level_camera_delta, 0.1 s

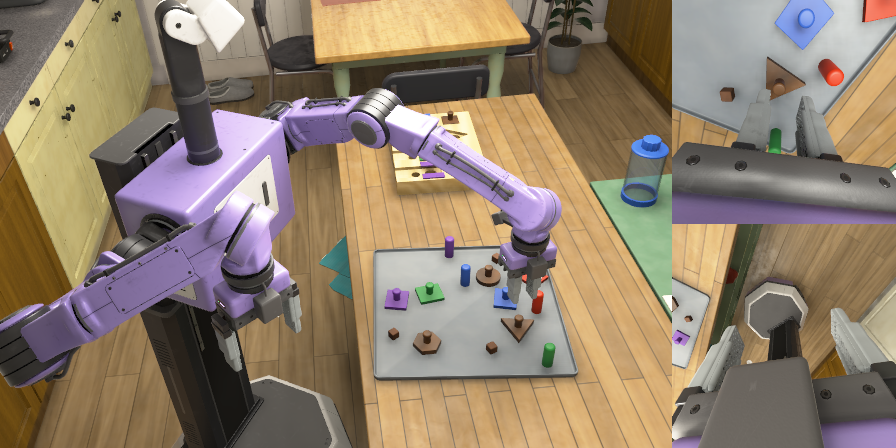R -163 742 677, 0 100 0, -77 0 -63, 94. L 292 982 984, -1 100 1, 96 0 28, 29. Base. Camera 1082, -5 62 78, 100 8 0

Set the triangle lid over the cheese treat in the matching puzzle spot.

R500500500 L502502476499500500500 B500500500
